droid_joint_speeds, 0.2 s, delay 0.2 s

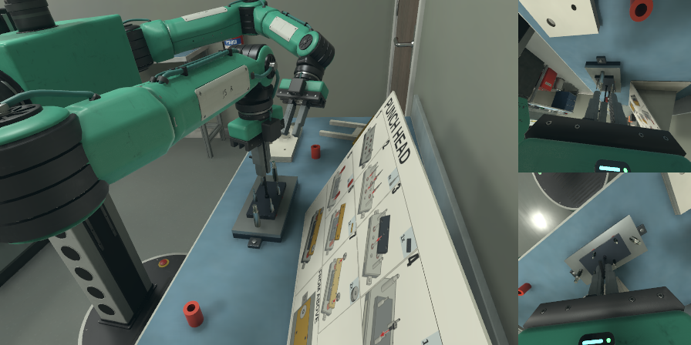R joints 95 27 -94 106 94 -88 103, 528 -53 107, -1 0 -100, 41 91 -1, 4. L joints 95 44 -102 98 135 -59 110, 560 94 121, -23 -68 -69, 95 -31 -1, 18. Torso joints 605. Base. Camera 708 -582 454, -29 79 -54, 96 26 -13

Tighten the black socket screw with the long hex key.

[0.05, -0.01, 0.05, 0.00, 0.06, -0.06, -0.16, 1.00, 0.00, 0.00, 0.00, 0.01, 0.00, 0.00, 0.00, 0.83, 0.001, 0.000, 0.000, 0.00]
